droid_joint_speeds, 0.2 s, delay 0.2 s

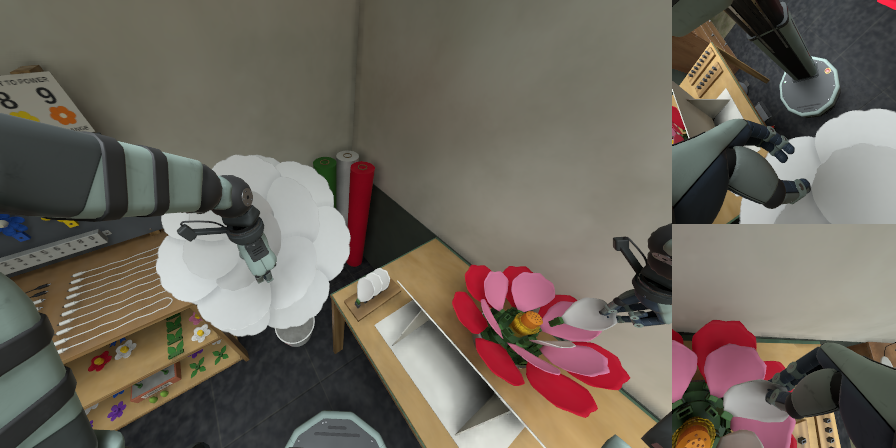R joints 148 40 -25 85 39 -30 37, 372 -612 322, 9 28 -96, -29 -91 -29, 0, tips 12 33 104, 20 41 105, 5 44 105, -8 37 47. L joints 161 0 3 117 -7 -46 -129, 421 193 398, 39 32 -86, 62 60 51, 31, tips 13 -18 104, 20 -61 106, 5 -61 105, -8 -34 55. Torso joints 840. Base. Camera 135 0 826, 71 3 -71, 3 -100 0

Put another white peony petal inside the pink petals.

[-0.03, 0.01, 0.03, 0.04, -0.01, 0.05, 0.04, 1.00, 0.000, 0.000, 0.000, 0.000, 0.000, 0.000, 0.000, 0.000, 0.000, 0.000, 0.000, 0.000, 0.00, 0.00, 0.00, 0.01, 0.00, 0.00, 0.00, 0.61, 0.000, 0.000, 0.000, 0.000, 0.000, 0.000, 0.000, 0.000, 0.000, 0.000, 0.000, 0.000, 0.000, 0.000, 0.000, 0.00]
